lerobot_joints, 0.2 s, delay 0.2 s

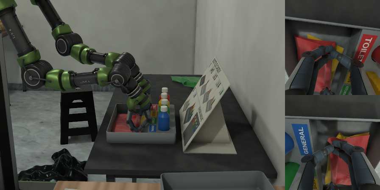R joints 10 17 82 12 -61 160, 633 -302 35, -1 0 -100, -99 -12 1, 0, tips 0 -5 142, 12 8 144, -12 4 145. L joints -35 34 56 -26 -58 -137, 631 -109 34, -1 0 -100, 100 2 -1, 0, tips 0 4 141, 12 -6 144, -12 1 145. Torso joints 649. Base. Camera 724 -1724 654, -5 95 -32, 100 5 0
{"right_j1.pos": 10.3, "right_j2.pos": 16.9, "right_j3.pos": 82.4, "right_j4.pos": 12.4, "right_j5.pos": -61.3, "right_j6.pos": 160.4, "right_grip.pos": 0, "right_thumb_x.pos": 0.0, "right_thumb_y.pos": -4.7, "right_thumb_z.pos": 141.5, "right_index_x.pos": 11.5, "right_index_y.pos": 7.6, "right_index_z.pos": 144.2, "right_middle_x.pos": -11.5, "right_middle_y.pos": 4.2, "right_middle_z.pos": 145.2, "left_j1.pos": -34.6, "left_j2.pos": 33.6, "left_j3.pos": 56.0, "left_j4.pos": -26.0, "left_j5.pos": -58.2, "left_j6.pos": -136.6, "left_grip.pos": 0, "left_thumb_x.pos": 0.0, "left_thumb_y.pos": 3.9, "left_thumb_z.pos": 141.3, "left_index_x.pos": 11.5, "left_index_y.pos": -6.0, "left_index_z.pos": 144.2, "left_middle_x.pos": -11.5, "left_middle_y.pos": 0.7, "left_middle_z.pos": 144.5, "t1.pos": 648.5, "forward.pos": 0.0, "left.pos": 0.0, "turn_left.pos": 0.0}

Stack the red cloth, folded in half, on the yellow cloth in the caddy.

{"right_j1.pos": 10.4, "right_j2.pos": 16.4, "right_j3.pos": 83.0, "right_j4.pos": 12.5, "right_j5.pos": -61.2, "right_j6.pos": 160.3, "right_grip.pos": 26, "right_thumb_x.pos": 0.0, "right_thumb_y.pos": -25.3, "right_thumb_z.pos": 145.5, "right_index_x.pos": 11.5, "right_index_y.pos": 25.4, "right_index_z.pos": 146.5, "right_middle_x.pos": -11.5, "right_middle_y.pos": 24.0, "right_middle_z.pos": 146.4, "left_j1.pos": -34.8, "left_j2.pos": 33.0, "left_j3.pos": 56.9, "left_j4.pos": -26.2, "left_j5.pos": -58.5, "left_j6.pos": -136.5, "left_grip.pos": 24, "left_thumb_x.pos": 0.0, "left_thumb_y.pos": 23.6, "left_thumb_z.pos": 145.4, "left_index_x.pos": 11.5, "left_index_y.pos": -22.5, "left_index_z.pos": 146.6, "left_middle_x.pos": -11.5, "left_middle_y.pos": -22.7, "left_middle_z.pos": 146.5, "t1.pos": 648.5, "forward.pos": 0.0, "left.pos": 0.0, "turn_left.pos": 0.0}
